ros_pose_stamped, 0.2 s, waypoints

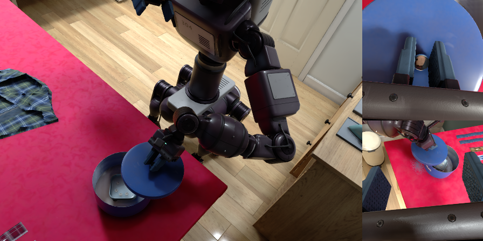R 480 16 463, 43 83 -36, 88 -29 36, 94. L 710 271 154, 70 -3 -72, -5 -100 0, 20. Camera 1058 558 929, -54 -34 -77, -67 73 14
right_pose: {position: {x: 0.4796, y: 0.0155, z: 0.4633}, orientation: {x: -0.605, y: -0.563, z: -0.530, w: 0.192}}
right_gripper: {position: 0.0940}
left_pose: {position: {x: 0.7101, y: 0.2715, z: 0.1543}, orientation: {x: 0.926, y: -0.026, z: 0.377, w: 0.008}}
left_gripper: {position: 0.0199}

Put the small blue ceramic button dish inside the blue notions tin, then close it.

right_pose: {position: {x: 0.4797, y: 0.0153, z: 0.4631}, orientation: {x: -0.604, y: -0.563, z: -0.530, w: 0.192}}
left_pose: {position: {x: 0.7794, y: 0.2236, z: 0.1433}, orientation: {x: 0.925, y: -0.015, z: 0.381, w: 0.002}}
left_gripper: {position: 0.0000}
